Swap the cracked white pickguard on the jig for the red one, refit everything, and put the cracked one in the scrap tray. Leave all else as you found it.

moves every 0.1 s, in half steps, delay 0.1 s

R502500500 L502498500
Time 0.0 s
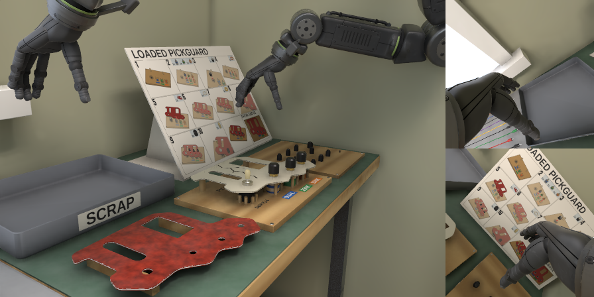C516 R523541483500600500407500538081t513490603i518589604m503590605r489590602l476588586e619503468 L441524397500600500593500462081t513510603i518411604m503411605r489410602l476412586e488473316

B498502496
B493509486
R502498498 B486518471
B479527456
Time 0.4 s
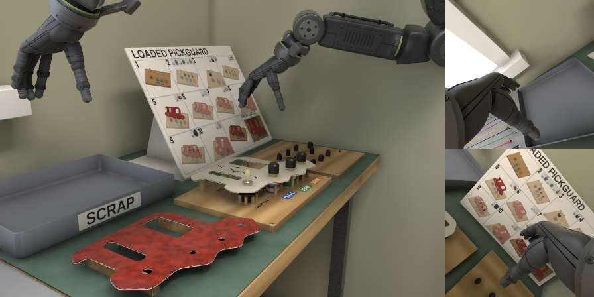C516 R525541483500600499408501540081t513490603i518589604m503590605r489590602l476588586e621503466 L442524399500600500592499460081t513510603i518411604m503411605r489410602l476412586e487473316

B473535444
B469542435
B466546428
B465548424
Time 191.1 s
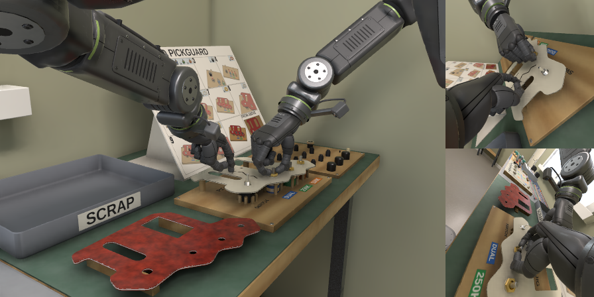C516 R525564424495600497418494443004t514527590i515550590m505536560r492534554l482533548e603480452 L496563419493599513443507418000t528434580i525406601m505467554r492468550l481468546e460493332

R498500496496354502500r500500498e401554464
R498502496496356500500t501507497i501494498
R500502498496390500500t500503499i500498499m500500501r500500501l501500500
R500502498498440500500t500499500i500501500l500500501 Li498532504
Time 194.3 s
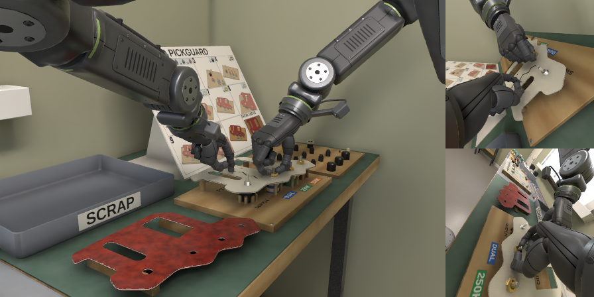C516 R525564424495600497420494440003t514528590i515551590m506536559r492533553l482533548e603479452 L496563419493599514443507418000t528434580i524407601m505467554r492468550l481468546e460493332

R496500496496356500500t501509496i501494498r500500498
R498502496496352502500t501508496m500500498e386540454
R500502496496382502500t500504498i500497499m500500499
R500502498498424500500t500499500i500500499m500500501r500500501l500500501 Li498532504
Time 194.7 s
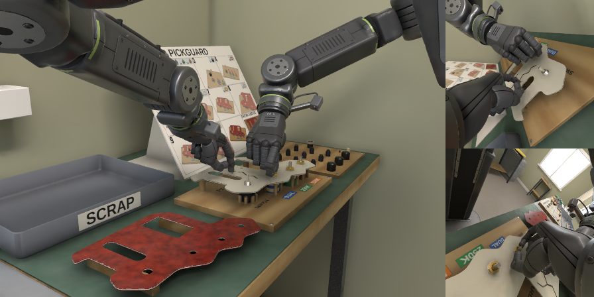C516 R525564424498600495470495405003t515528590i515551590m506536557r492533551l482534546e593490448 L496563419493599514443507418000t528434580i525407601m505467554r492468550l481468546e460493332

R500502498i500501500m500500502
Rt500498500i499502500
Rt500497500i500503500
hold
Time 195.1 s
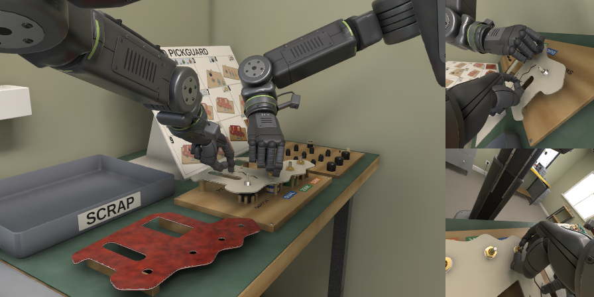C516 R525564423501600493511493401005t514527590i515552590m506536558r492533552l482534547e585492445 L496563419493599513443507418000t528434580i524406601m505467554r492468550l481468546e460493332

Rt500498500i500501500
Rt500498500i499502501m500500502r500500502l500500501
Rt500498501i499502502m500500503
Rm500500503l500500501
Rm500500502r500500501l500500501
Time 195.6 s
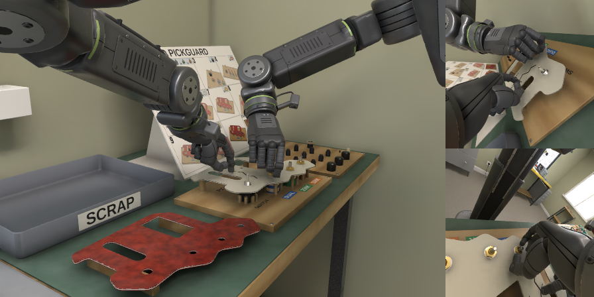C516 R525564423501600494512494401010t514524590i515556591m506536560r492533554l482534548e585492444 L496563419493599513443507418000t528434580i524406601m505467554r492468550l481468546e460493332

Rt500499500r500500501l500500501
Rm500500501r500500501
hold
Rl500499501
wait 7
R498500502500544500500t500501500i500499500
R498498502500588500500t501504499i501496499m500500499l501500500e575486534
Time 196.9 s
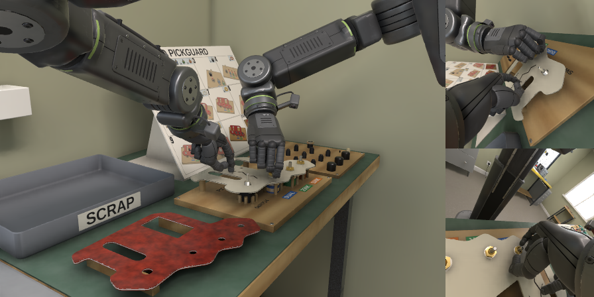C516 R525564423501600494512494401011t514522591i514556591m506536562r492533555l482533550e585492444 L496563419493599513443507418000t528434580i524406601m505467554r492468550l481468546e460493332

R502496502500626500500t500502499i500498499m500501500
R504496502498640502500t501505498i501496498m500500499r500501499l500500499 Li499532505
R504498502498646502500t500499501i500501501m500500501r500500501l500500501e591442532
R502500502498640504500t500499501i500499501r500500501l500500501e538402520
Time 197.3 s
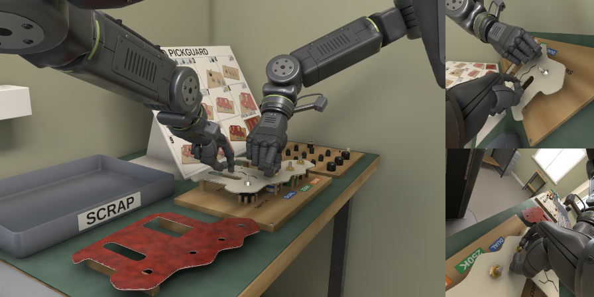C516 R525565423498600496452495412006t515526589i515553590m506536561r492534555l482533549e597489450 L496563419493599513443507418000t528434580i524406601m505467554r492468550l481468546e460493331

R502498502496606504500i500501501
R500498500495558506500t500503499i500496499m500500499r500500499l500500499
R500496498496488502500t501507497i501493497m500500497r500500497l500500498e518522502
R498496496498426500500t501510496i502491496l501500498
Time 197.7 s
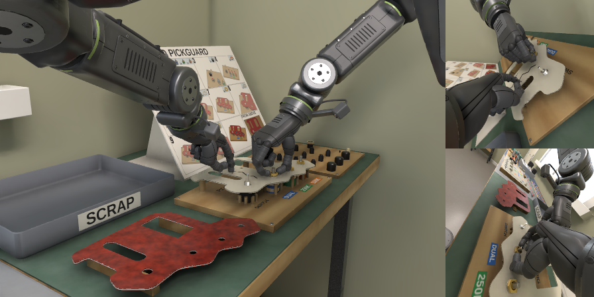C516 R525564424494600497415494448005t515526590i515552591m506536562r492534555l482533550e601476452 L496563419493599513443507418000t528434580i524406601m505467554r492468550l481468546e460493332

R498498498500384500500i501494497m500500497r500500497l501500498e483594486 Li499533504
R498498498498362502500i501494498m500500497l501500498
R498500498496354502500r500500498l500500498e403550462
R500500498496356502500t500506497i501494498e382524456
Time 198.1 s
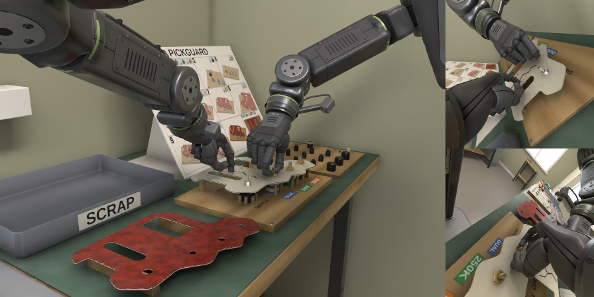C516 R525564423497600496456495410002t515528590i515550590m506536558r492533552l483533547e600487451 L496563419493599513443507418000t528434580i524407601m505467554r492468550l481468546e460493331

R500500498496392500500t500502499i500497499m500500501l500500501
R500500500498440500500t500499500i500500499r500500501
R500500502500510498500t500499500i500501500
R500500502502572498500t500498500i500502500e562492525
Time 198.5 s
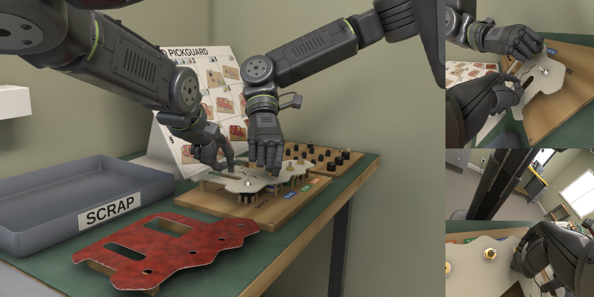C516 R525564423500600493508493401004t515527590i515550590m506536558r492533552l482533547e586491445 L496563419493599513443507418000t528434580i525406601m505467554r492468550l481468546e460493332

R500500502502616500500e599480538
R502498500500638500500
R504498502498646502500i500501500m500500501e589438533
R502498502498644504500t500502500i500499501m500500504r500500503l500500503
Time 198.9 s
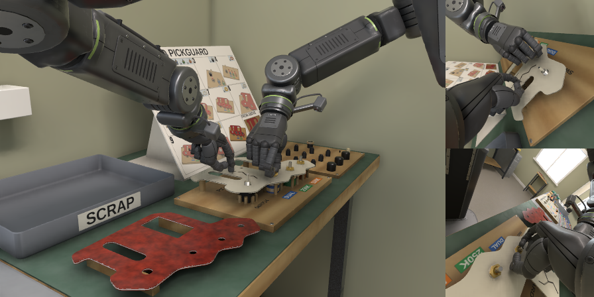C516 R525565423498600495463495407006t515526590i515552590m506536558r492533552l482533547e596488450 L496563419493599513443507418000t528434580i525406601m505467554r492468550l481468546e460493331

R502498504498610504500i500499501l500500502
R500496502496562504500t500506498i500496499m500500501r500501501l500500501
R500496498496492502500t501509496i501493496m500500497r500500498l500500498e520522502 Li499531505
R498496496498434500500i501493496l501500498
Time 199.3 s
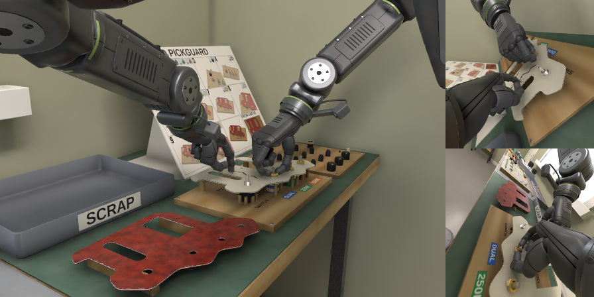C516 R525564424495600497415494448003t515528590i515551591m506536561r492534554l482533549e601475452 L496563419493599513443507418000t528434580i525406601m505467554r492468550l481468546e460493332

R498498496500392500500t501509496i501494497m500500497r500500498l501500498e493596489
R498500498498368502500i501494498m500500497r500500498l501500498
R498500498498356502500r500500498e411560465
R498502498496354502500t501508496i501494498m500500498
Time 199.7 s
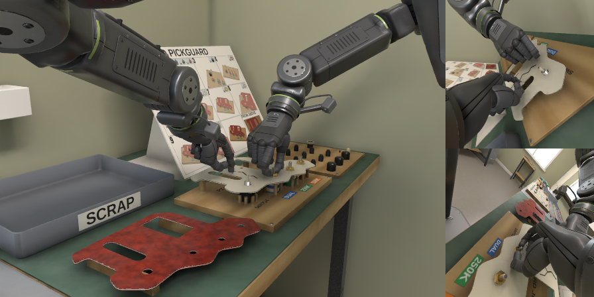C516 R525564423497600496452495412002t515528590i515550590m506536557r492533551l483533547e601487451 L496563419493599513443507418000t528434580i525406601m505467554r492468550l481468546e460493331

R500502498496384500500t500504498i500497499m499500500
Rt500499500i500500499m500500501r500500501l500500501
R500502500500496498500i500501500e492498497
R500500500500560500500t500498500i500502500e550488523 Li498533505
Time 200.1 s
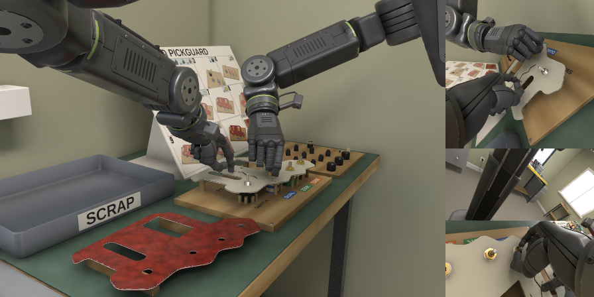C516 R525564423500600493508493401003t515527590i515551590m505536557r492533551l483533547e587492445 L496563419493599513443507418000t528434580i525406601m505467554r492468550l481468546e460492332

R500498502502608500500t500498500m500500501
R502496502500634500500i500502500e610468540 Li498533504
R504496502500644502500i500501500e597450534
R502500504498646502500t500501500i500501502m500500502r500500502l500500502e552410523
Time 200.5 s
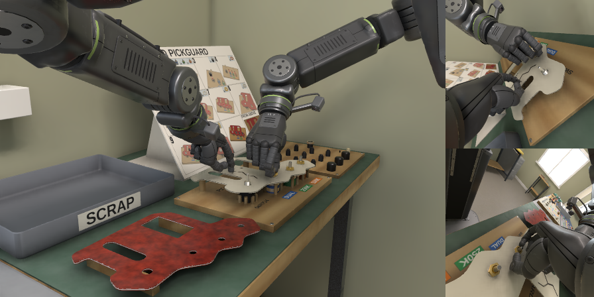C516 R525564423498600496458495410007t515525590i515553590m506536558r492533552l483533547e596490449 L496563419493599513443507418000t528434580i524406601m505467554r492468550l481468546e460493331

R502498504496618504500m500500505r499501504l500500503
R500496502495574506500t500503499i500498500m500500504r499501503l500500502
R500496498498508504500t500507497i500494497m500501500r500501499l500500499e512498503
R498496496498444502500t501510496i501492496m500500497e516566498
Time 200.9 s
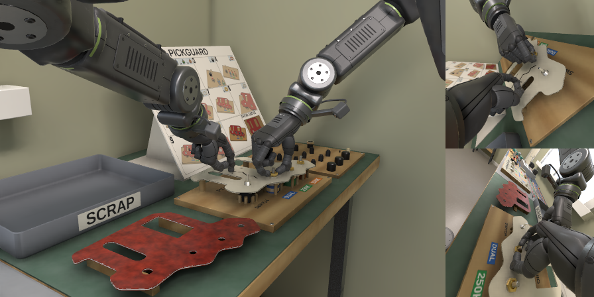C516 R525564424494600497415494448005t515527590i515552591m506536562r492534555l482533550e602477452 L496563419493599513443507418000t528434580i524407601m505467554r492468550l481468546e460492332

R498498496500394500500l501500498
R496498498498366500500m500500497r500500498l501500498
R498500498496356500500i501494497r500500498e407558466
R498500498496352500500m500500498 Li499531505
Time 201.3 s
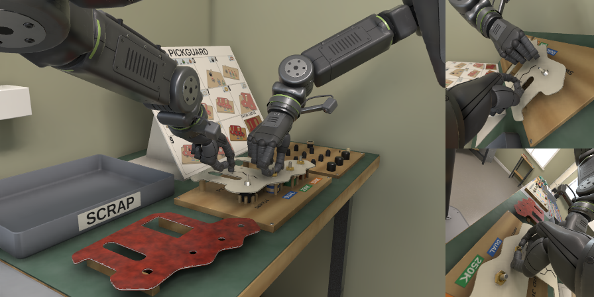C516 R525564424497600496451495413002t515529590i515551590m506536558r492534552l483533547e601487451 L496563419493599513443507418000t528434580i524407601m505467554r492468550l481468546e460493331

R500500496496380500500t500504498i500496499m500499500e392512459
R500500498498422500500t500499500i500499500m500500501r500500501l500500501
R500500498500490500500t500499500i500501500
R500500500500556500500t500498500i500502500
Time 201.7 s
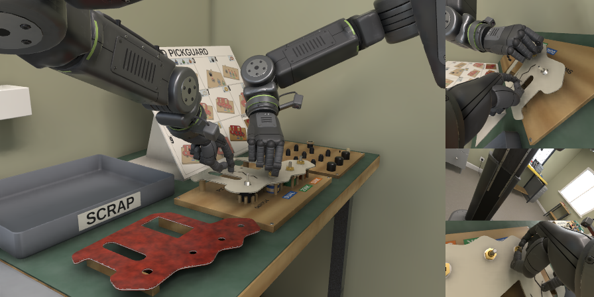C516 R524564423500600493508493401003t515528590i515551590m506536557r492534552l483533547e586491445 L496564419493599513443507418000t528434580i525405601m505467554r492468550l481468546e460493331

R500500502500606500500e593484536
R502498502500632500500 Li498533505
R504498504500644500500e597442536
R504500502500648502500t500501500i499501501m500500503r500500503l500500502
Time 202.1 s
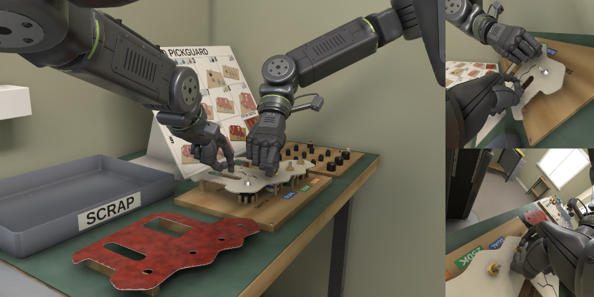C516 R525564423498600495459495409006t515526590i515553590m506536558r492534552l483533547e596489449 L496563419493599513443507418000t528434580i524406601m505467554r492468550l481468546e460492331

R502498502498622504500m500500504l500500503
R502496502495578506500t500505499i500497500r499500502l500500502
R500496498496512504500t501508497i501494497m500500499r499500498l500500498e510502501
R500496496498450502500t501510496i502492496m500500497e524566499 Li499533504
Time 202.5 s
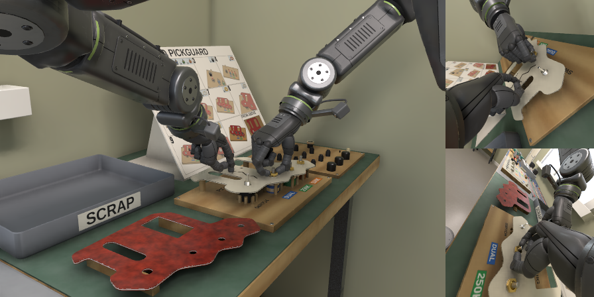C516 R525564424494600497415494448004t515528590i515552591m506536561r492534555l482533550e601476452 L496563419493599513443507418000t528434580i524406601m505467554r492468550l481468546e460493331

R498498496498402500500i501494497
R498500498498374500500t501509496m500500497r500500498l501500498e460588480
R498500498498360500500r500500498
R498502498496354500500t501509495i501494498m500500497r500500498l501500498e388540458
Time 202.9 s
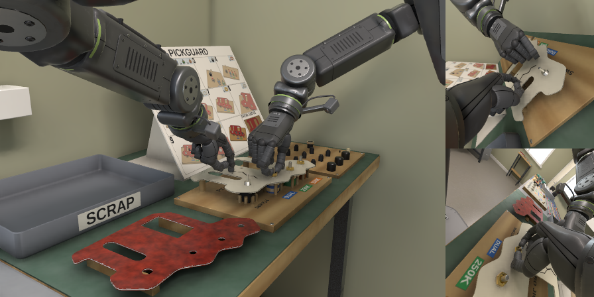C516 R525564423497600496447495415002t515529590i515551590m506536558r491534552l482533547e602486451 L496563419493599514443507418000t528434580i524407602m505467554r492468550l481468546e460492332

R498502498496372500500t501505498i501496499m500500499r500500499l500500499
R500502498496412500500t500501500i500499500m500500501r500500501l500500501
Rt500499500i500501500m500500502
Rt500498500i500502500l500500501
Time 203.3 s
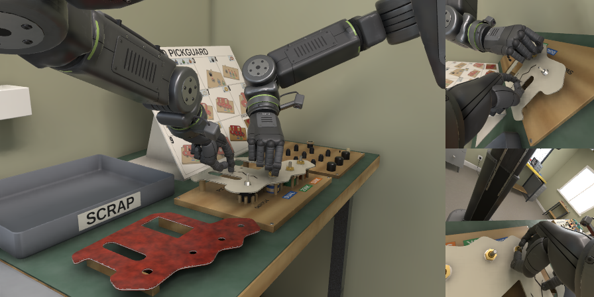C516 R525564423500600493507493400003t515528590i515551590m506536557r492534551l482533546e587492446 L496563419493599514443507418000t528434580i525406601m505467554r492468550l481468546e460493332

R500502500t500498500i500503500
Rt500497500i500503500
Rt500497500 Li499532504
hold
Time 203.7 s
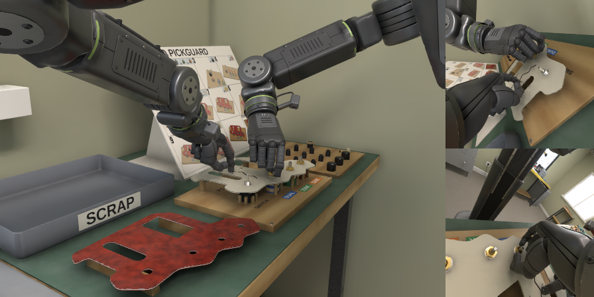C516 R525564423501600493512493401007t514525590i515554590m506536558r492534552l482533547e585492445 L496563419493599513443507418000t528434580i524406601m505467554r492468550l481468546e460493331

Rt500498500i499501501m500500502r500500502l500500501
Rt500498500m500500503
Ri499501501m500500504l500500502
Ri500501501r500500502
hold
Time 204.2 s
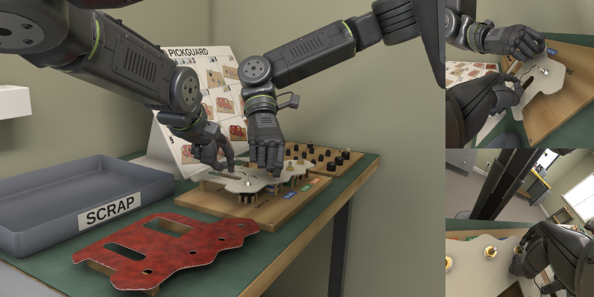C516 R525564423501600493512493401011t514522590i514556591m506536562r492534554l482533549e585492444 L496563419493599513443507418000t528434580i525406601m505467554r492468550l481468546e460493332

Rl501500501
hold
hold
Rl500500501
hold
Li498531505
hold
hold
hold
hold
Li499532505
hold
Li499533505
hold
Li499533504
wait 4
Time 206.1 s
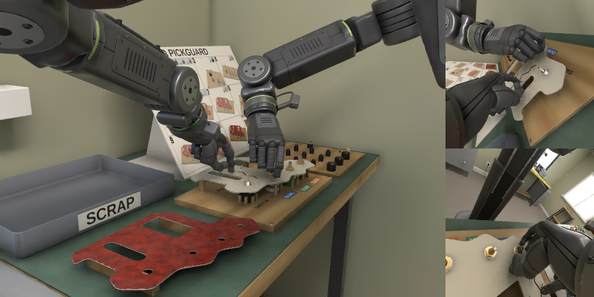C516 R525564423501600493512493401011t514522590i515556591m506536562r492534555l482533550e585492444 L496563419493599513443507418000t528434580i524406601m505467554r492468550l481468546e460493332

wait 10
Li498531505
R500500500500502500500t500501500i500499500
R500500500500536500500t500502499i500498499
R498500502502578500500t500501500i500499500e569490529
R500498502502616500500t500502499i500498499
R502496502500636500500t501506498i501495498m500500498r500500498l500500498e610464540 Li499533505
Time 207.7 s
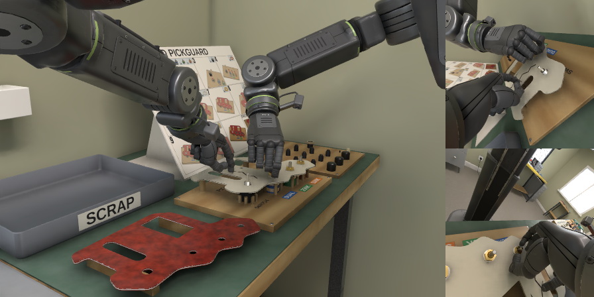C516 R525564423500600493504493400010t514523590i515555591m506536562r492534555l482533550e588492446 L496564419493599513443507418000t528434580i524405601m505467554r492468550l481468546e460493331

R504496502498644502500t500500501i500500501m499500500r500500501l501500500
R502500504498644504500i500501501r500500501e546408523
R502500504496614504500t500498501i500501501l500500501
R502498502495570506500t500504498i500496498m500500499r500500499l500500499
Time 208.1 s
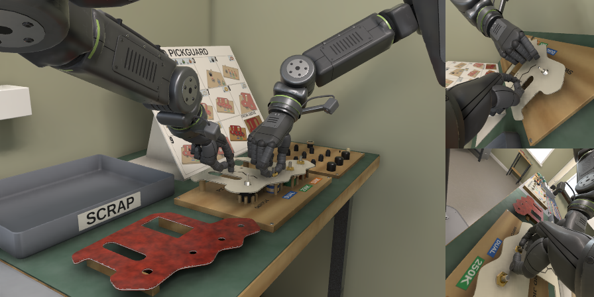C516 R525565424497600497432496427007t515525590i515554591m505536562r492534555l483533550e603485452 L496563419493599513443507418000t528434580i524406601m505467554r492468550l481468546e460492331

R500496498498504504500t501508497i501492497m501500497r500500497l500500498e510508501
R500496496500442502500t501509496i502491496e516566498
R498498498500394500500m500500497r500500497l501500498
R498498498498368500500t501508497i501494498m500500497l501500498
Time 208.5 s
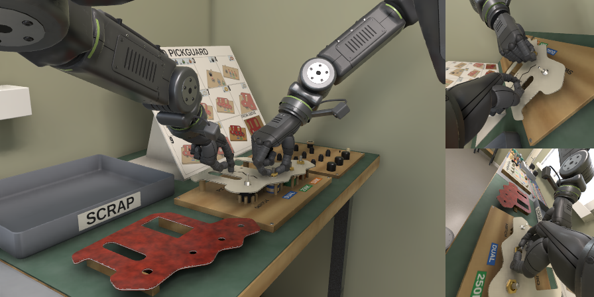C516 R525564424495600497419494441003t515527589i516550590m506536559r492534553l482533548e603480452 L496563419493599513443507418000t528434580i524406601m505467554r492468550l481468546e460492332

R498500498496356500500r500500498e407556466
R500500498496352500500i501493498m500500498l500500499
R500500498496378500500t500503499i500496499m500500499e394512457
Rt500499500i500500499m500500501r500500501l500500501
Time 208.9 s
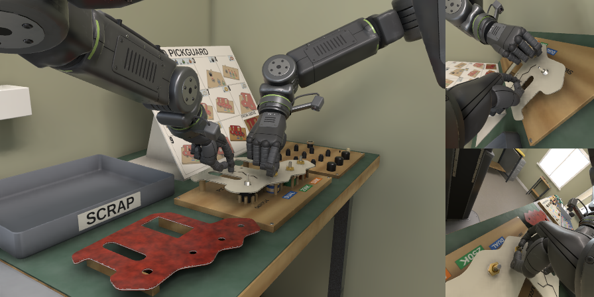C516 R525564423499600495478494403002t515528590i516550590m506536556r492533551l483533546e594490448 L496563419493599513443507418000t528434580i524406601m505467554r492468550l481468546e460493331

R500502500498490500500t500498500i500501500
R498502502500556500500t500498500i501502500e544490521
R500500502502606500500i500502500
R502496502500632500500
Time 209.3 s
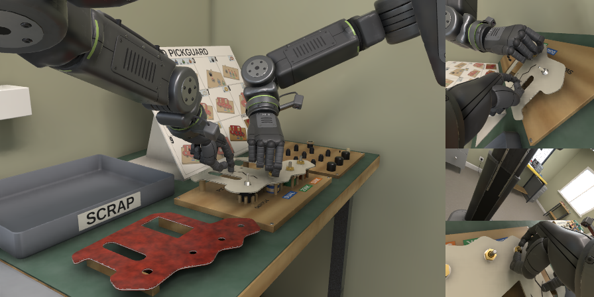C516 R525564423500600493505493400004t515526590i516551590m505536557r492533552l482533547e588491446 L496563419493599514443507418000t528434580i525406601m505467554r492468550l481468546e460492332

R504496502500644500500e599448536
R502498502498648502500i500501501m500500503r500500502l500500501
R502498502498622504500i499501501m500500505r500500503l500500503
R502496502495578506500t500504499i500497500m500500504l500500502 Li498532504
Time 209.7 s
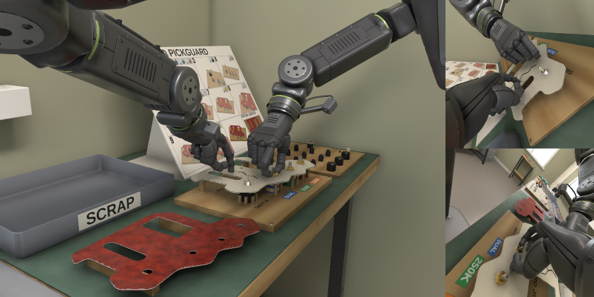C516 R525565424497600497435496424006t515526590i516553590m505536558r492533553l482533548e602484452 L496563419493599513443507418000t528434580i525406601m505467554r492468550l481468546e460493331

R500496498496510504500t500508497i500494497m500501499r500501499l500501499e506496501
R500496496498444502500t501510496i501492496m500500497r500500497l501500498e514564497
R498498496498394500500t501508497i501494497l501500498
R496500498498366500500m500500497r500500498l501500498e452586477
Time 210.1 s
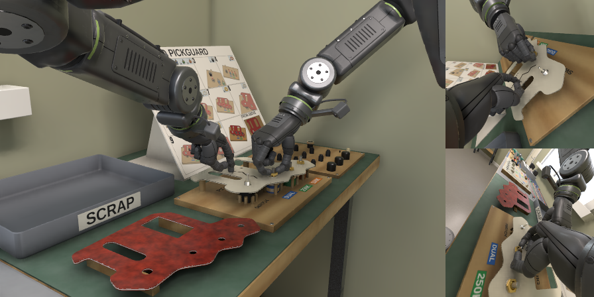C516 R525564424495600497419494441003t515528589i515551590m506537559r492534553l482533548e603479452 L496563419493599513443507418000t528434580i524406601m505467554r492468550l481468546e460492332

R496500498496356500500i501494498r500500498l500500498
R498502498496352500500m500500498e380532455
R500500496496380500500t500504498i500497499m500499500
R500502498498422500500t500499500i500499500m500500502r500500501l500500501
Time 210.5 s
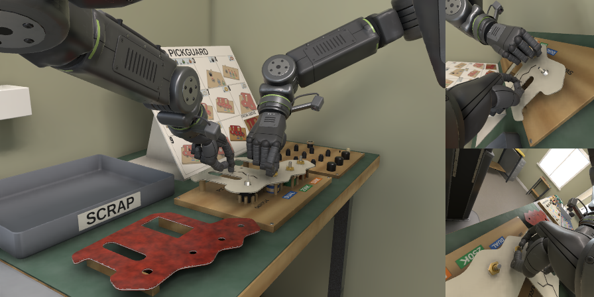C516 R525564423499600494478494403002t515529590i515551590m506537557r492533551l482533546e593490448 L496563419493599514443507418000t528434580i524407601m505467554r492468550l481468546e460493332

R500500498500490500500i500501500
R500500500500554500500t500498500i500502500e548492519
R500498500500604500500
R502498500500632500500e605464539
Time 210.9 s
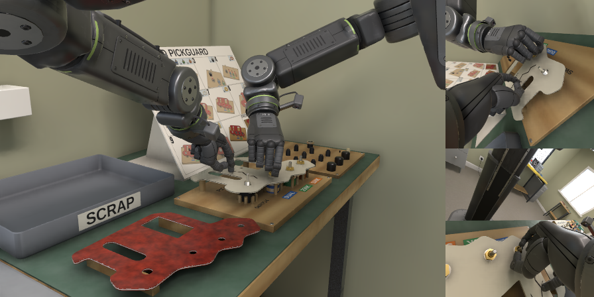C516 R525564423500600493500493400005t515527590i515552590m506536558r492533552l482533547e588491446 L496563419493599514443507418000t528434580i524406601m505467554r492468550l481468546e460493332

R502498502500644500500
R502500504500648502500i499501501m500500502r500500502l500500502e554402526
R502498504498622504500m500500504r499500504l500500503 Li499532504e506504521
R502498502495580506500t500505499i500498500m500500503r499501503l500500502
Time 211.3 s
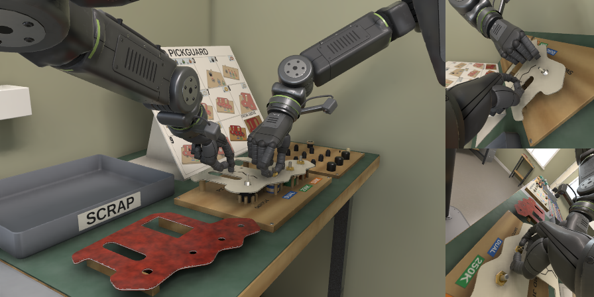C516 R525565424497600497435496424006t514526590i515553590m506536559r492533552l482533547e601483452 L496563419493599513443507418000t528434580i524406601m505467554r492468550l481468546e460493331

R500496500496512504500t501508498i501494498m500500499r500501499l500500499
R498496498498448500500t501510496i501492496m500500497l501500498e524570500
R498498498500398500500i501494497
R498500500500370500500t501509496i501495498m500500497r500500498l501501498e458590480
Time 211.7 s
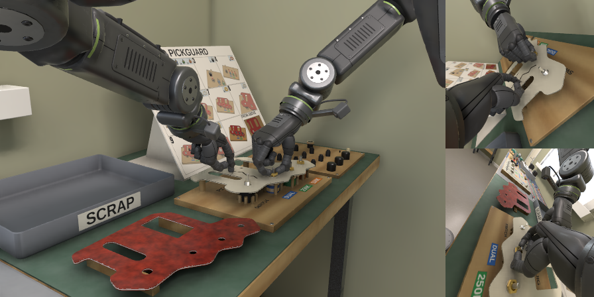C516 R525564423495600496419494442002t515528590i515550590m506536560r492534553l482533548e602478452 L496563419493599513443507418000t528434580i524407601m505467554r492468550l481468546e460492332

R496500498498356500500r500500498l500500498
R498502498496352500500m500500497r500500498l500500498e384542456 Li499531504
R498502498496374500500t500504498i500497499m500500499l500500499
R498502498496416500500t500499500i500499500m500500502r500500501l500500501
